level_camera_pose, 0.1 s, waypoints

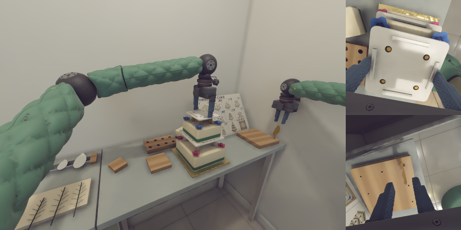R 659 313 729, 0 100 0, 34 0 -94, 30. L 142 201 588, 0 100 0, 41 0 -91, 103. Base. Head 4 20. Camera 467, 0 35 94, 100 0 0
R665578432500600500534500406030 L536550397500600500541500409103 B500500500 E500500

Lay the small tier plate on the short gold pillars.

L536550397499600500541500409110 E498501
